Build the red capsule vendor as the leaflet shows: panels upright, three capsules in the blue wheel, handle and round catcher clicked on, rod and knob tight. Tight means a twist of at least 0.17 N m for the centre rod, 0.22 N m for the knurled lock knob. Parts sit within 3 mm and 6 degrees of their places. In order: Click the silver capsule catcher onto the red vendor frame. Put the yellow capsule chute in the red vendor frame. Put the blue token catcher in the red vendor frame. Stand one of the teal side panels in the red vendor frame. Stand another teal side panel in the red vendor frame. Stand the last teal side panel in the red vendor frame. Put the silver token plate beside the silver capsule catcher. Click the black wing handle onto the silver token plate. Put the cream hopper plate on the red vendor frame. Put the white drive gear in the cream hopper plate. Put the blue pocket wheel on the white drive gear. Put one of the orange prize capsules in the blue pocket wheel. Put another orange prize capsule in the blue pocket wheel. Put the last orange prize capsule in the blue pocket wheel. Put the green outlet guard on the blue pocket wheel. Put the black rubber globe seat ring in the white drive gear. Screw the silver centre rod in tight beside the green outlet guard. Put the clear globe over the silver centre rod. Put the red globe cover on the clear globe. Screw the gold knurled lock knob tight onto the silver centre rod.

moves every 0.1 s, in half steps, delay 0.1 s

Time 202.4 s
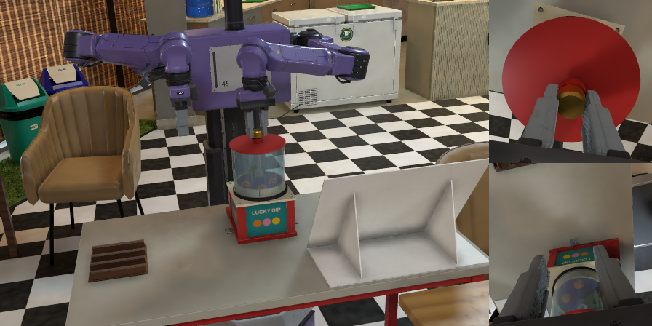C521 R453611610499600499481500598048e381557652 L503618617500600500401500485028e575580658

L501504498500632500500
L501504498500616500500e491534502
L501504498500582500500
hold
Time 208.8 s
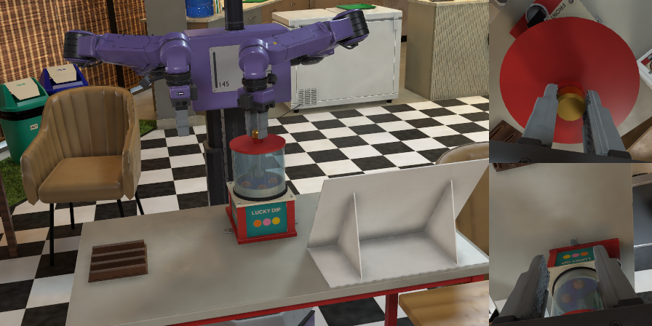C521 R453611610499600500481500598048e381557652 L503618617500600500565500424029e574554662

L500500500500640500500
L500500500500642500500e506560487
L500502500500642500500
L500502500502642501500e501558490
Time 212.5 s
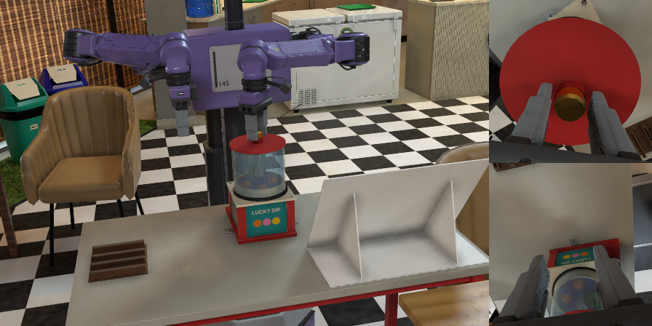C521 R453611610499600500481500598048e381556652 L503619617501600500456501410040e576568659

L499498502500360500500e493452509
L502500501500358500500
L501500502500358500500e492448512
L500500500500358500500
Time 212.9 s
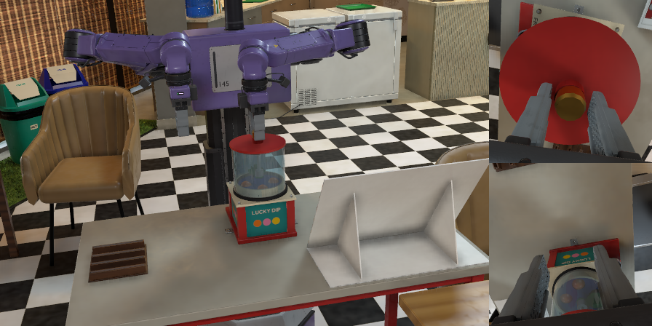C521 R453611610499600500481500598048e381556652 L503619617500600501531500405040e575560660

L500498500500358500500e486448515
L500498500500358500500
L500498500500358500500e483450518
L500498500500358500500
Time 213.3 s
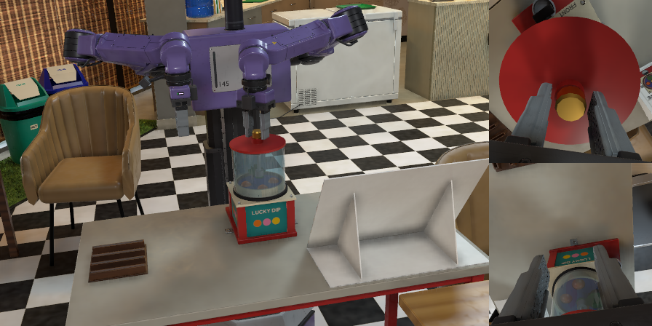C521 R453611610499600500481500598048e381556652 L503619617500600501589500454040e573551662

L500500500500358500500e476450518
L500500500500358500500
L500500500500358500500e471450521
L500498500500358500500
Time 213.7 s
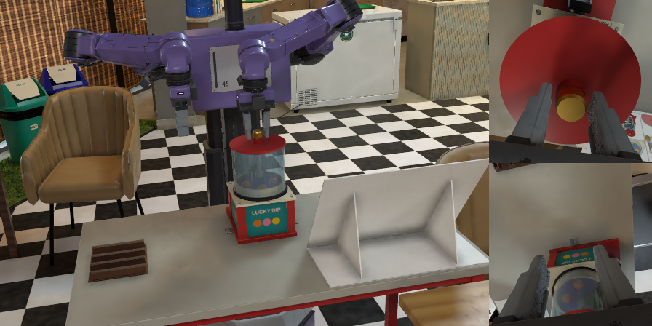C521 R453611610499600500481500598048e381556652 L503619617500600501595500530040e568543665

L500498500500360500500e464452525
L502498499500370500500
L502498499498386499500
L501498498498420499500e475474516
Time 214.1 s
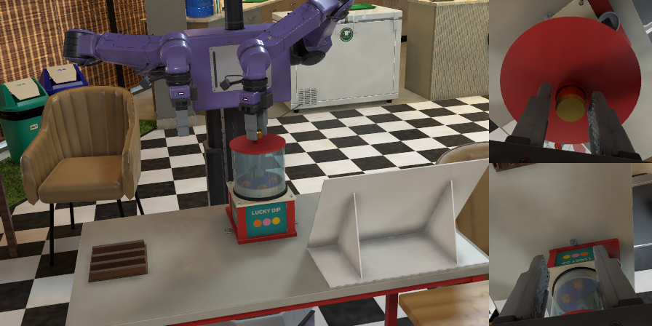C521 R453611610499600500481500598048e381556652 L503619617500600501548500587040e563535669

L500500500
L500500500
L502500501500496500460
hold
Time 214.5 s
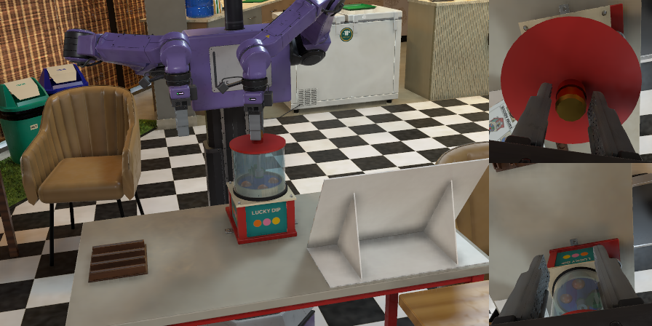C521 R453611610499600500481500598048e381556652 L503619617500600500516500599040e559532671

L500500500500500500500
hold
L500500500500506500500
L500500500500532500500
L500500500500566500500
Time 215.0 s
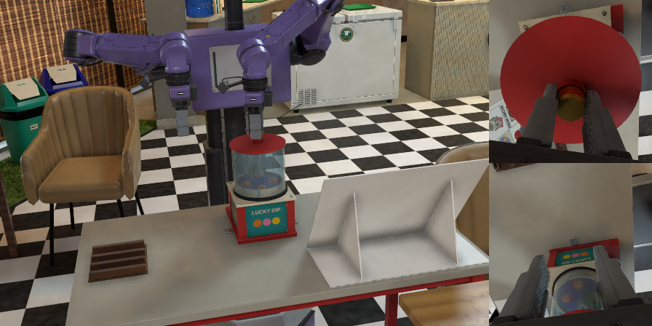C521 R453611610499600500481500598048e381556652 L503619617500600500516500599029e559532671

L500500500500600500500e534534481
L500500500500622500500
L500500500500634500500e544552475
L500500500500638500500
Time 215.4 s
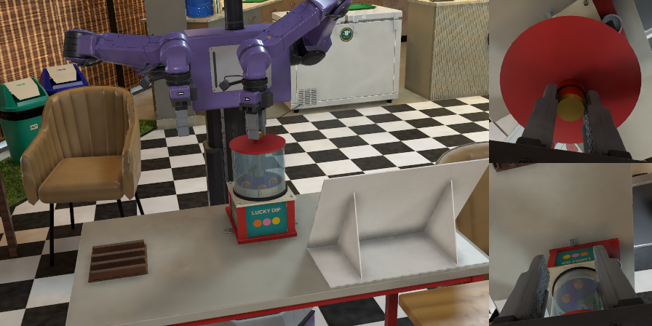C521 R453611610499600500481500598048e381556652 L503619617500600500557500582029e563536669

L500500500502640501500e538556475
L500500500502642501500
L500500500502642501500e531560478
L500500500500642500500
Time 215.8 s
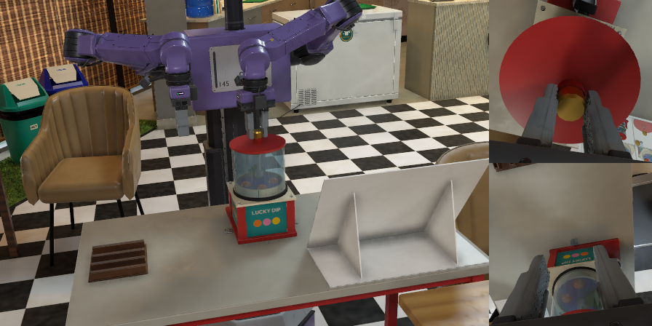C521 R453611610499600500481500598048e381556652 L503619617500600500598500520029e569544665

L500500500500642500500e524558482
L500500500500642500500
L500500500500642500500e517558484
L500500500500642500500
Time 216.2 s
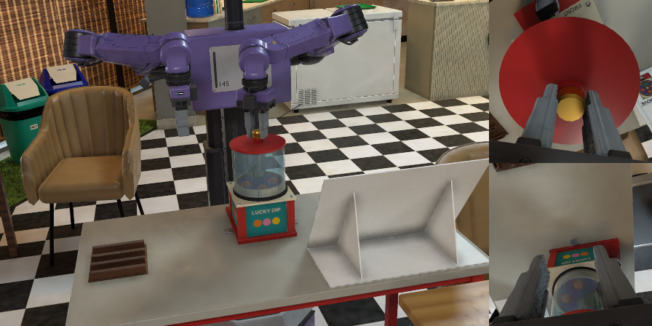C521 R453611610499600500481500598048e381556652 L503619617500600500584500446029e573552662

L500500500500640500500e512558487
L500500500502640501500
L500500500502642501500e507556490
L500500500500642500500
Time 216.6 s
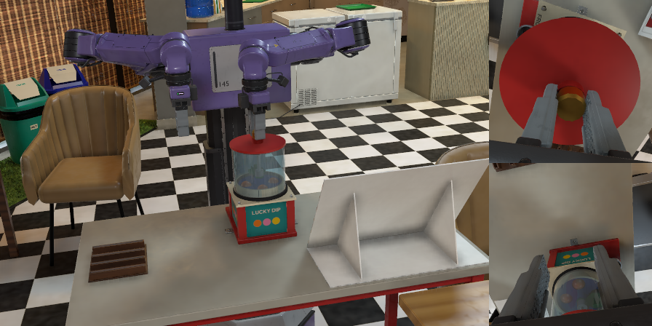C521 R453611610499600500481500598048e381556652 L503619617500600500522500403029e575561660

L500500500500642500500e501558490
L500502500502642501500
L500502500502642501500e498556493
L500502500502642501500e497554495
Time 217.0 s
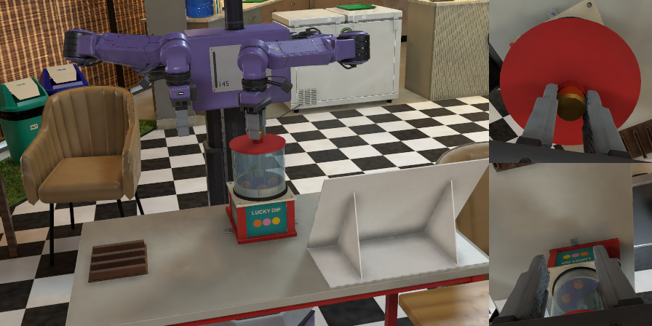C521 R453611610499600500481500598048e381556652 L503619617501600500448500415029e576570659

L500502500500642500500e495558495
L500502500500642500500
L500502500500642500500e488558497
L500502500500640500500
